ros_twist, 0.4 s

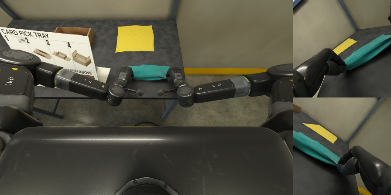R 417 -127 48, 47 9 -88, 88 3 47, 0, tips 14 39 124, 21 51 126, 6 51 125, -13 47 121, -28 49 110. L 420 90 45, 46 -10 -88, -88 7 -47, 0, tips 13 -44 124, 22 -50 126, 2 -52 127, -12 -47 122, -28 -49 109. Base. Head 0 66. Camera 60 0 573, 39 0 -92, 0 -100 0

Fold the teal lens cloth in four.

right_twist: {linear: {x: -0.064, y: -0.001, z: -0.035}, angular: {x: 0.00, y: -0.12, z: 0.00}}
right_gripper: {position: 0.000}
right_thumb: {thumb_x: 0.000, thumb_y: 0.000, thumb_z: 0.000}
right_index: {index_x: 0.000, index_y: 0.000, index_z: 0.000}
right_middle: {middle_x: 0.000, middle_y: 0.000, middle_z: 0.000}
right_ring: {ring_x: 0.000, ring_y: 0.000, ring_z: 0.000}
right_little: {little_x: 0.000, little_y: 0.000, little_z: 0.000}
left_twist: {linear: {x: -0.065, y: 0.001, z: -0.033}, angular: {x: -0.02, y: -0.11, z: 0.00}}
left_gripper: {position: 0.000}
left_thumb: {thumb_x: 0.000, thumb_y: 0.000, thumb_z: 0.000}
left_index: {index_x: 0.000, index_y: 0.000, index_z: 0.000}
left_middle: {middle_x: 0.000, middle_y: 0.000, middle_z: 0.000}
left_ring: {ring_x: 0.000, ring_y: 0.000, ring_z: 0.000}
left_little: {little_x: 0.000, little_y: 0.000, little_z: 0.000}
cmd_vel: {linear: {x: 0.000, y: 0.000}, angular: {z: 0.000}}
head: {pan: 0.00, tilt: 0.00}
